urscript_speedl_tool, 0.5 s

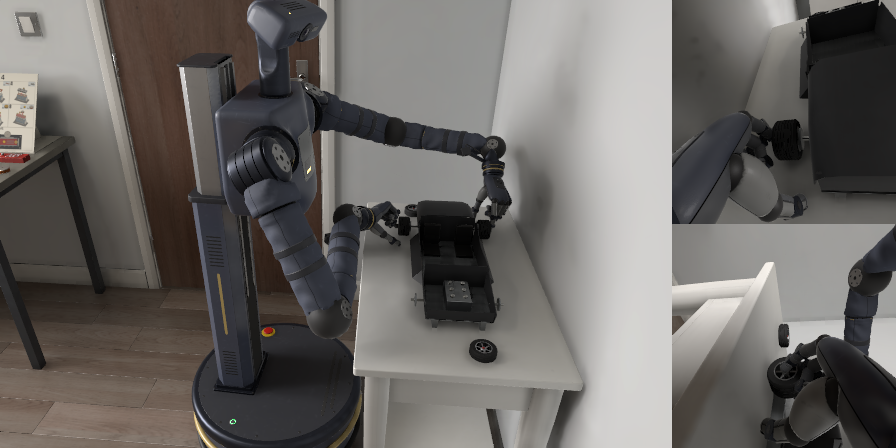R 168 731 1259, 75 66 11, 5 -22 97, 40, tips 15 9 124, 18 83 126, 6 44 74, -10 40 66, -22 39 59. L 420 724 1313, -31 94 -11, -30 1 95, 43, tips 15 -9 124, 12 -91 124, 6 -43 74, -10 -40 66, -21 -39 59. Base. Camera 758, 0 49 87, 100 0 0

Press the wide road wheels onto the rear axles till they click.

speedl(in_tool([0.033, 0.001, -0.043, 0.00, 0.00, 0.00]), a=5) # right
rq_move(141) # right
set_thumb([0.000, 0.000, 0.000]) # right
set_index([-0.008, 0.002, -0.001]) # right
set_middle([0.000, 0.000, 0.000]) # right
set_ring([0.000, 0.000, 0.000]) # right
set_little([0.000, 0.000, 0.000]) # right
speedl(in_tool([-0.049, -0.016, -0.027, 0.06, -0.17, 0.01]), a=5) # left
rq_move(169) # left
set_thumb([0.000, 0.000, 0.000]) # left
set_index([0.003, 0.010, 0.000]) # left
set_middle([0.000, 0.000, 0.000]) # left
set_ring([0.000, 0.000, 0.000]) # left
set_little([0.000, 0.000, 0.000]) # left
set_base([0.000, 0.000, -0.002])
